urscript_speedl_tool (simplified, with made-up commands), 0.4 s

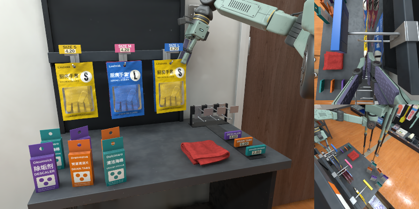R 105 52 869, -41 91 -10, -24 0 97, 1. Base. Camera 1056, 0 26 97, 100 2 0

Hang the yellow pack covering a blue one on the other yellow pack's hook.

speedl(in_tool([0.008, -0.085, -0.019, 0.00, 0.00, 0.00]), a=5)
rq_move(255)
set_base([0.000, 0.000, 0.000])
